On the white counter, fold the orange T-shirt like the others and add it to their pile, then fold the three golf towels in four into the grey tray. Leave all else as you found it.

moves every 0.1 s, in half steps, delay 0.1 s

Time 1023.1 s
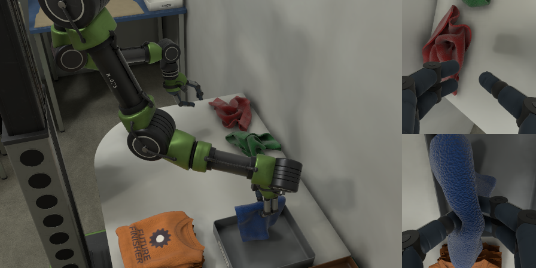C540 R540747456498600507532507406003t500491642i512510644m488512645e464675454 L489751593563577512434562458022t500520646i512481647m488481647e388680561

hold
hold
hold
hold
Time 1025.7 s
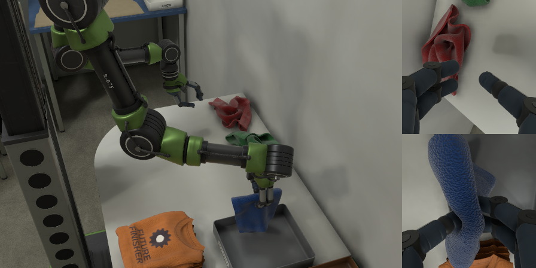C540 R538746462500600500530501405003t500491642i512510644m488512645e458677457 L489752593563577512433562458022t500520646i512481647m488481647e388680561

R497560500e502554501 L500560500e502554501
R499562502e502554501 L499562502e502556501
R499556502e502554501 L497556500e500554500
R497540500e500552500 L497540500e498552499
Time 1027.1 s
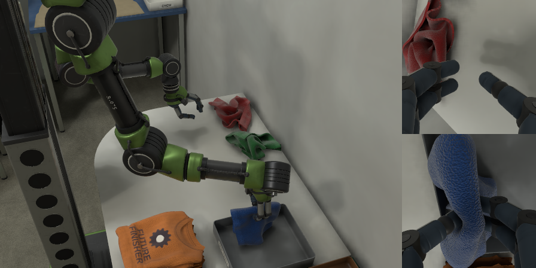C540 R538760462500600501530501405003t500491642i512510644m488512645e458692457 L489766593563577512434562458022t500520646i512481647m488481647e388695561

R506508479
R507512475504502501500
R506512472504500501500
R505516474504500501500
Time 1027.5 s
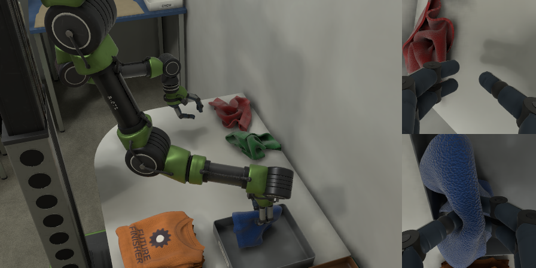C540 R539761459499600502530502405003t500491642i512510644m488512645e460691456 L489766593563577512434562458022t500520646i512481647m488481647e388695561

R505516474504500501500
R506518472504500501500
R509518472504500501500
R508522470504500501500
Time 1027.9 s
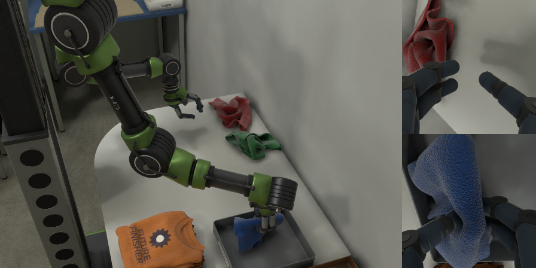C540 R540764455499600504530505405003t500491642i512510644m488512645e464690453 L489766593563577512434562458022t500520646i512481647m488481647e388695561

R508522470504502501500
R508524470506502502500
R506524472
R508524473503500502500
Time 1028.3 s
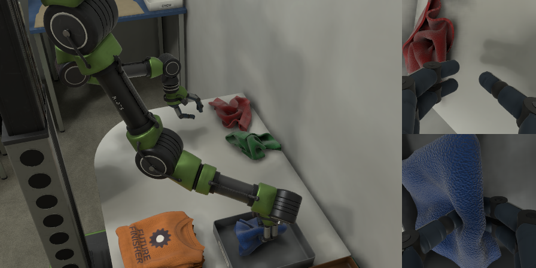C540 R542768449498600508529508405003t500491642i512510644m488512645e468688451 L489766593563577512434562458022t500520646i512481647m488481647e388695561

R506526472503500502500
R508526473504500501500
R508526473504500501500
R507526475504500501500
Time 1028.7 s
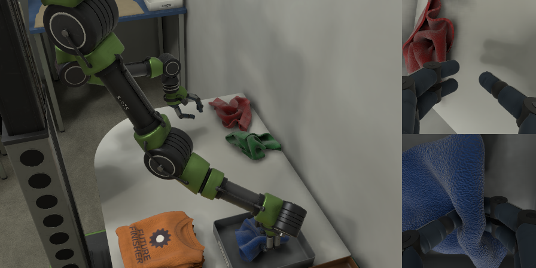C540 R543773445497599510529511405003t500491642i512510644m488512645e474685447 L489766593563577512434562458022t500520646i512481647m488481647e388695561

R507524475504500501500
R505520481
R502514484
R500508490502500501500
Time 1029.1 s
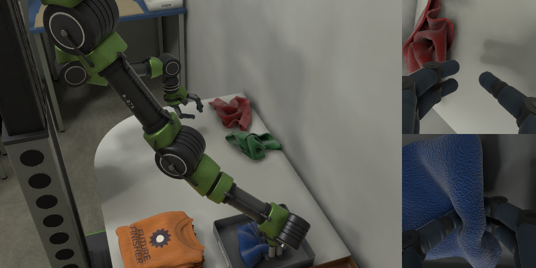C540 R545777441496599512530513405003t500491642i512510644m488512645e482680443 L489766593563577512433562458022t500520646i512481647m488481647e388695561

hold
hold
hold
hold
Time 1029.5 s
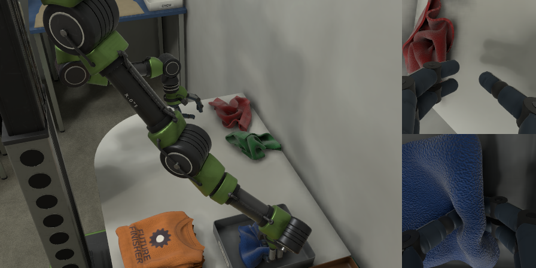C540 R545778440495599513530514405003t500491642i512510644m488512645e485677441 L489766593563577512433562458022t500520646i512481647m488481647e388695561

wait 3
R497496500t500520489i500484493m500482492
Rt500517491i500486494m500484493
R498496499t500515493i500488495m500486494
R498496499t500506498i500495499m500493498
R498496499t500493502i500505501m500504501
R498496499t500489503i500508501m500507501
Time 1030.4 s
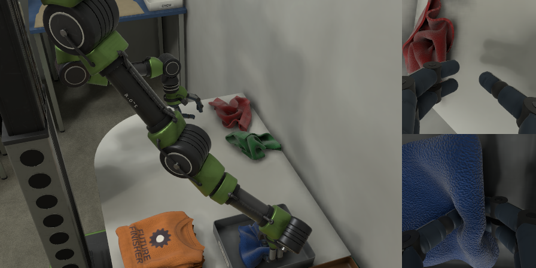C540 R545778440495599513530514405004t500490642i512511645m488512645e485677441 L489766593563577512434562458022t500520646i512481647m488481647e388695561

Rt500489503i500508501m500507501
Rt500491503i500506501m500505501
Rt500491502i500505501m500505501
R497496500t500492501i500503500m500503500
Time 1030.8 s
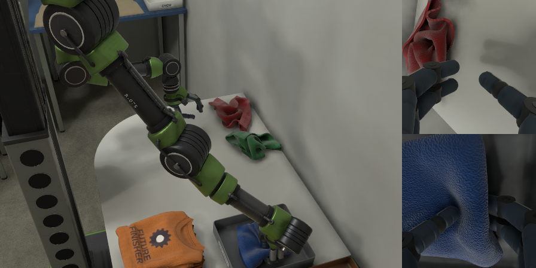C540 R545778439495599513529514405023t500479645i512520646m488519647e485677441 L489766593563577512433562458022t500520646i512481647m488481647e388695561

Ri500501500
Rt500497500
Rt500496499i500503500m500503500
Rt500497499
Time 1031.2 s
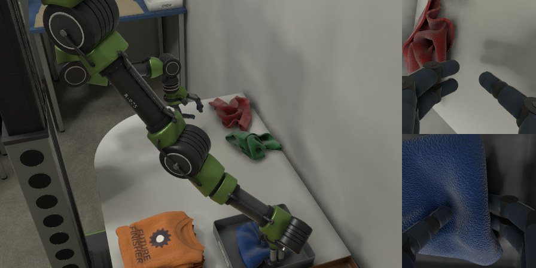C540 R545777439495599513529514405033t500472646i512522647m488522647e485677441 L489766593563577512433562458022t500520646i512481647m488481647e388695561

R498496499t500495499i500505500m500505500
hold
Rt500494500i500505500m500506500
R498496499i500504500
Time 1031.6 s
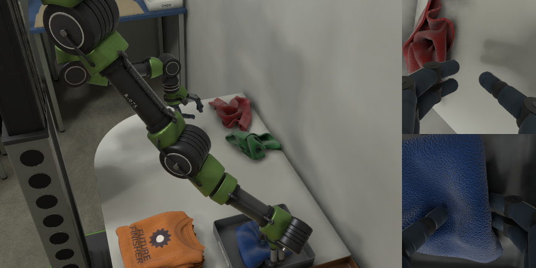C540 R545777439495599513529514405041t500468645i512526647m488526647e485677440 L489766593563577512433562458022t500520646i512481647m488481647e388695561

Rt500497500
Rt500499500
Rt500503499i500496499m500496499
Rt500510498i500492498m500491498
Rt500516497i500487497m500487497
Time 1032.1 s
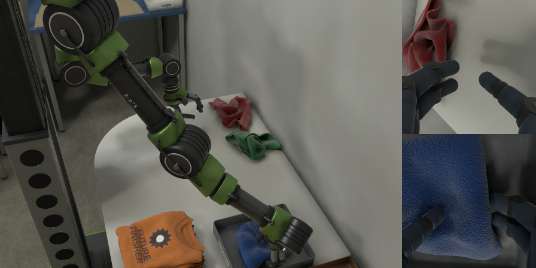C540 R545777439495599513529514405049t500465645i512530647m488530647e485677440 L489766593563577512433562458022t500520646i512481647m488481647e388695561

Rt500514497i500489498m500489498
Rt500507499m500494499
Rt500501501i500497501m500497501
Rt500498502i500500501m500500501
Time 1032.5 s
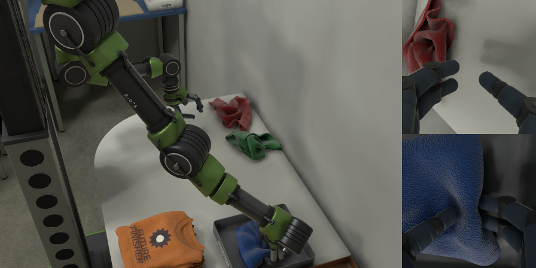C540 R545777439495599513529514405020t500480642i512517644m488517644e485677440 L489766593563577512433562458022t500520646i512481647m488481647e388695561

R498494499t500498502
R500488497498500499500i500500501m500500501
R500480493t500499501i500501501m500501501
R500472490497500498500t500499501
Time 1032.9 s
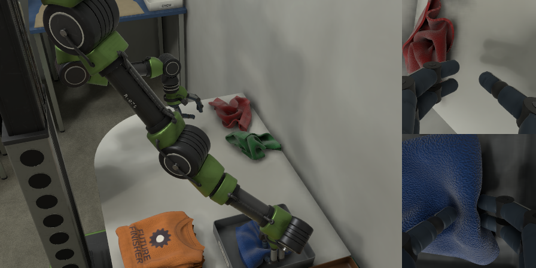C540 R545776438496599513529513405022t500478644i512517645m488517645e484677440 L489766593563577512433562458022t500520646i512481647m488481647e388695561

R500464490496500499500
R500458493494500498500
R498454496494500495500t500493501i500511501m500511501
R496452502494498488500t500491500i500513501m500513501
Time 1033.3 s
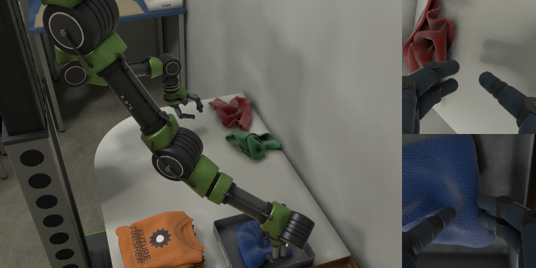C540 R546771437497599510530511405024t500477645i512518646m488518646e480680442 L489766593563577512434562458022t500520646i512481647m488481647e388695561

R490450507493498482500
R485446513491496478500
R483448515493496480500
R485454516493496482500
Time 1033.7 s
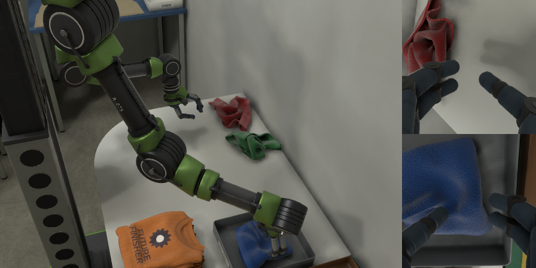C540 R545763438506600506532504405044t500468645i512530647m488530647e470687446 L489766593563577512433562458022t500520646i512481647m488481647e388695561

R487468513497498488500
R493482510
R496492505500500497500
hold
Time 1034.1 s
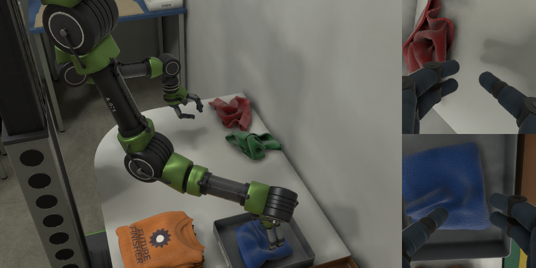C540 R544758440513599504533499406045t500468645i512530647m488530647e462690450 L489766593563577512434562458022t500520646i512481647m488481647e388695561

hold
hold
R499498502500498497500
R501498506500496497500
R504498511498494496500
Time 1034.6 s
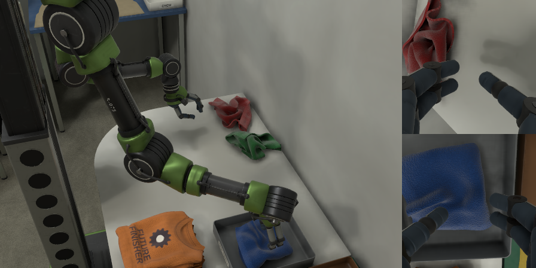C540 R544758440513599504533499406045t500468645i512530647m488530647e461691450 L489766593563577512434562458022t500520646i512481647m488481647e388695561

R507498518498490493500i500499500m500499500
R510496526497486490500t500501500i500499500
R511496531496482489500
R514496538495478486500
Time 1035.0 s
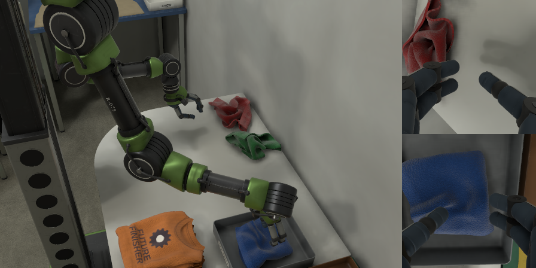C540 R545757443517598503539496408044t500468645i512530647m488530647e461691451 L489766593563577512433562458022t500520646i512481647m488481647e388695561

R514496544494474485500i500499500m500499500
R517496551493472482500t500501500
R516496555492470481500
R516496558492468481500
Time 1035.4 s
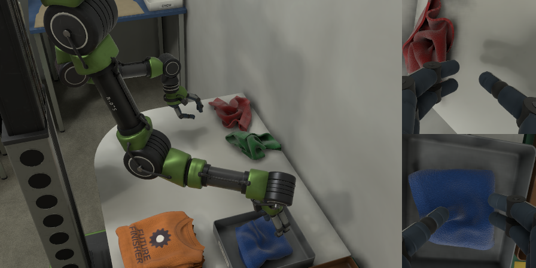C540 R548757450525597503551489415043t500469645i512529647m488529647e460691453 L489766593563577512434562458022t500520646i512481647m488481647e388695561

R515494562493466480500i500499500m500499500
R514494564493464480500t500501500
R513494565495464481500
R510494566495464481500t500504499i500497499m500497499
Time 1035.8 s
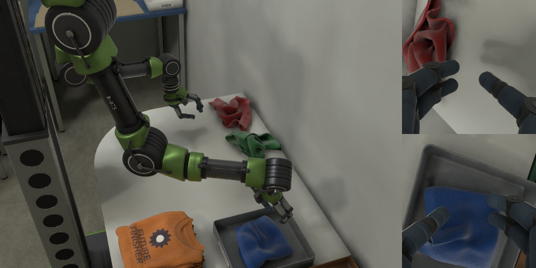C540 R552756460535594504565479427041t500470645i512528647m488528647e458692456 L489766593563577512434562458022t500520646i512481647m488481647e388695561

R507492566495464481500t500501500i500499500m500499500
R504492566493464480500
R504492566493464480500
R503494568495462481500
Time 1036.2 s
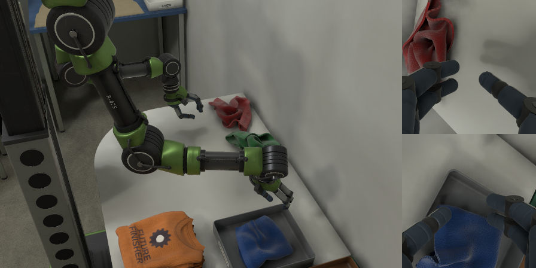C540 R554755470543590508575470440039t500472645i512527646m488527647e457693459 L489766593563577512433562458022t500520646i512481647m488481647e388695561

R500494568495462481500m500499500
R496494570495462481500t500504499i500497499m500497499
R494496571495462481500t500502500i500499500m500499500
R491496571495462481500t500504499i500496499m500497499
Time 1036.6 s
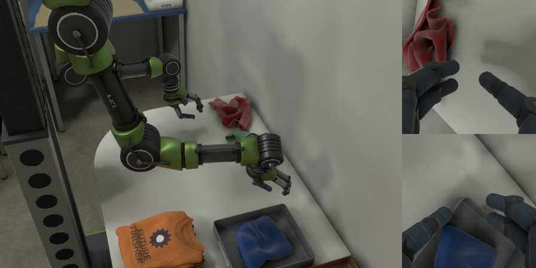C540 R554754483551585516582458461036t500473645i512526646m488526646e455693461 L489766593563577512433562458022t500520646i512481647m488481647e388695561

R489496570496460482500t500499500i500501500m500501500
R485496569496460482500t500499500i500500501m500500501
R482498569496460482500t500499501i500501501m500501501
R481498571496460482500t500503500i500497500m500497500
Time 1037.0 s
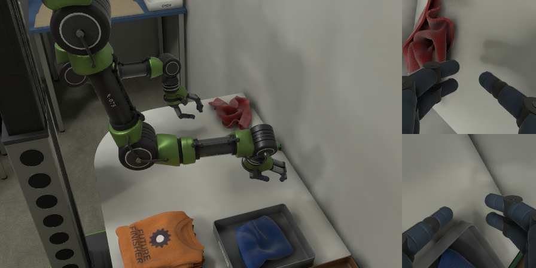C540 R553754493554580524584450479035t500474645i512526646m488526646e452694463 L489766593563577512434562458022t500520646i512481647m488481647e388695561

R481498571495460481500t500501501i500499500m500499500
R479498570495460481500m500499500
R476498570495460481500t500500501i500499500m500499500
R472500569496460482500i500499500
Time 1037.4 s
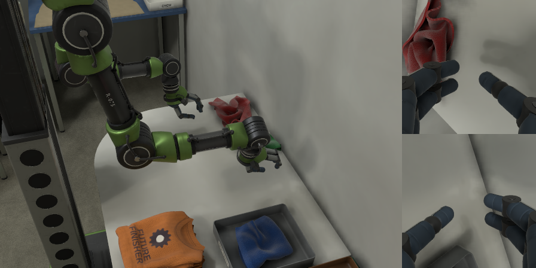C540 R550754507556575536580439502033t500474646i512524647m488525647e450694465 L489766593563577512434562458022t500520646i512481647m488481647e388695561

R468500568496458482500t500501500
R464502566495458484500
R463502565495458484500
R463504565495458484500
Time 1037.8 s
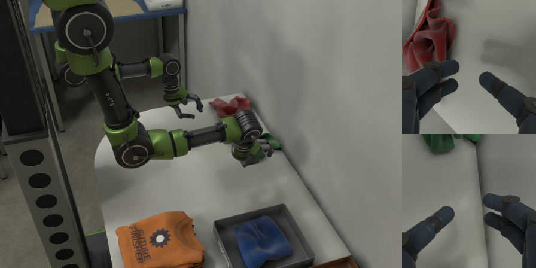C540 R545754519553571547570432522032t500475646i512524647m488524647e448694466 L489766593563577512434562458022t500520646i512481647m488481647e388695561

R461504564496458482500t500501500i500499500m500499500
R458504561496460482500
R458504558495460484500t500502500
R457504553497462485500t500501500m500499500
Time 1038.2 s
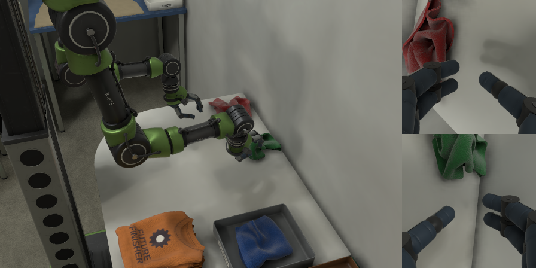C540 R539755530548567557556427539030t500476646i512523647m488523647e445695467 L489766593563577512434562458022t500520646i512481647m488481647e388695561

R459504550497464485500
R461504544497466488500
R464504538497470488500i500499500
R467504533497474490500
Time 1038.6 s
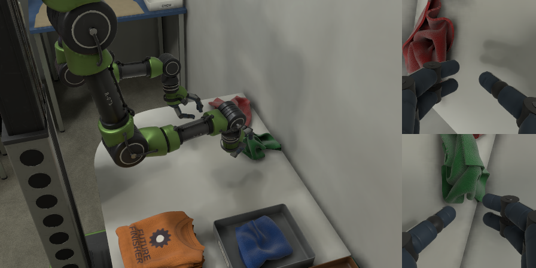C540 R533756537542565564543424549029t500477646i512523647m488523647e443695467 L489766593563577512434562458022t500520646i512481647m488481647e388695561

R472504526497480490500
R478502519498486493500
R484502511498490496500
hold
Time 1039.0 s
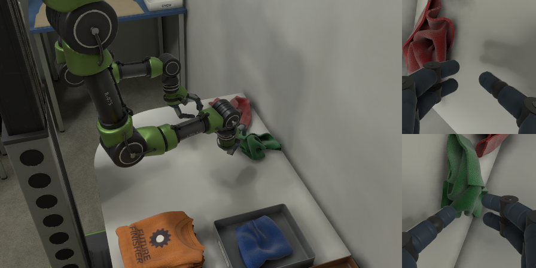C540 R528756543537564568531423556028t500477646i512522647m488522647e442695467 L489766593563577512434562458022t500520646i512481647m488481647e388695561

hold
hold
hold
R500498490500502500500
R501498478499506502500
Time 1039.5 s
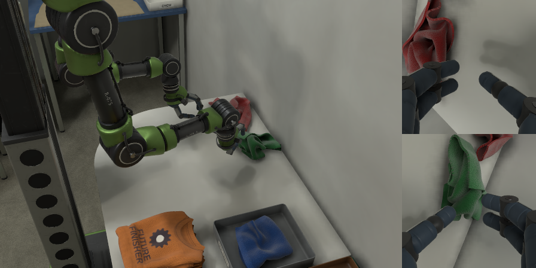C540 R528757543536564568530423557028t500477646i512522647m488522647e442695467 L489766593563577512434562458022t500520646i512481647m488481647e388695561

R503498460495512504500
R506498439491516505500t500499500i500501500
R509498419487522507500
R510496405484526508500m500501500
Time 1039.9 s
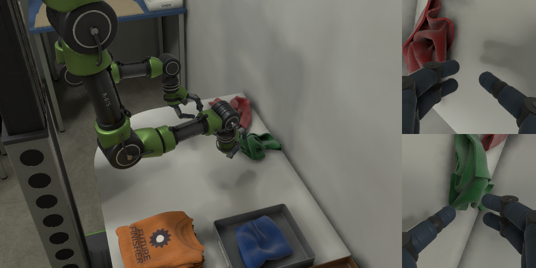C540 R529757536538567563535426557029t500476646i512522647m488522647e441695466 L489766593563577512434562458022t500520646i512481647m488481647e388695561

R510498395483530509500i500501500
R513498389481532511500i500501500
R513500389481534511500
R513500389480534513500t500499500i500501500m500501500
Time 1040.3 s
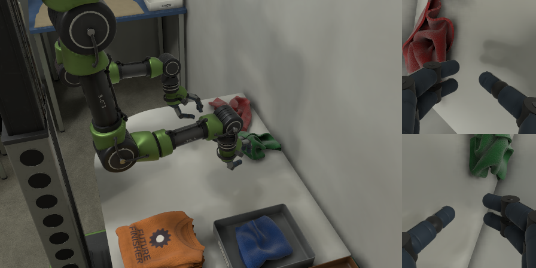C540 R531756518544575550549434557030t500476646i512523647m488523647e438696463 L489766593563577512434562458022t500520646i512481647m488481647e388695561

R512500393479534511500
R513500394479534511500i500501500m500501500
R512500396479534511500
R512500399481534511500t500499500i500501500m500501500
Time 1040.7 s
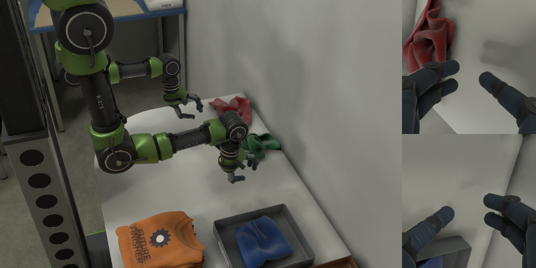C540 R533757502546582534562443554032t500475646i512524647m488524647e437696462 L489766593563577512434562458022t500520646i512481647m488481647e388695561

R511502400482534514500
R511506400485532516500t500498500i500502500m500502500
R512514396490528520500
R515522393495526524500
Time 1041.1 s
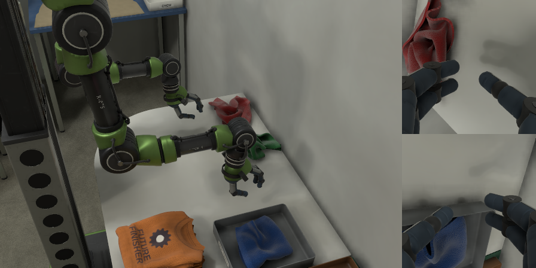C540 R535758483543589516577454544035t500473646i512526647m488525647e439696462 L489766593563576512434562458022t500520646i512481647m488481647e388695561

R514530397499524524500
R511538410499522527500t500499500i500501500m500501500
R508544433498520529500
R507546458495516529500
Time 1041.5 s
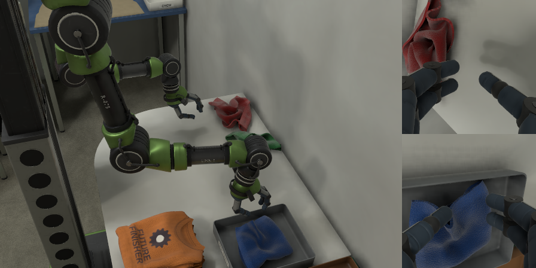C540 R537763467532594510588467533037t500472646i512527647m488527647e447695462 L489766593563577512434562458022t500520646i512481647m488481647e388695561

R504550478491510531500
R503552490490504533500
R504550495490502530500
R502544497490500525500
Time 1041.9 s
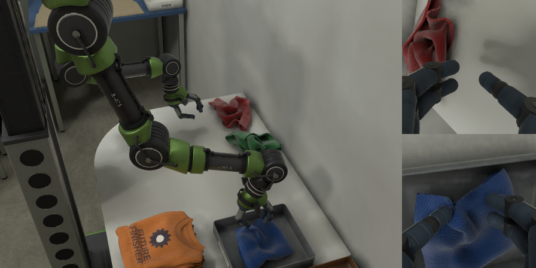C540 R537772462515599505594485529038t500472646i512527647m488527647e461691461 L489766593563577512434562458022t500520646i512481647m488481647e388695561

R500534500494500518500
R497524500496500512500
hold
R497506500
